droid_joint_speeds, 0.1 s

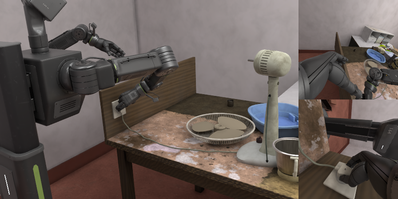R joints 94 24 -123 82 -14 66 0, 438 9 136, 1 80 -60, -100 -2 -5, 24, tips 17 20 104, 17 57 105, 5 55 105, -8 34 48, -17 32 45. L joints 76 54 -55 115 84 -61 84, 514 83 376, -9 -79 -61, -98 -2 17, 81, tips 13 10 103, 18 -89 104, 3 -89 105, -11 -90 102, -24 -88 86. Torso joints 639. Camera -592 -1039 646, 73 61 -31, 63 -78 -7

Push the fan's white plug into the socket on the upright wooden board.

[-0.01, -0.06, 0.02, -0.04, 0.01, -0.01, 0.03, 0.89, 0.000, 0.000, 0.000, 0.000, 0.000, 0.000, 0.000, 0.000, 0.000, 0.000, 0.000, 0.000, 0.000, 0.000, 0.000, -0.02, 0.03, 0.01, -0.01, 0.03, 0.01, -0.04, 0.00, 0.000, 0.000, 0.000, 0.000, 0.000, 0.000, 0.000, 0.000, 0.000, 0.000, 0.000, 0.000, 0.000, 0.000, 0.000, 0.000]
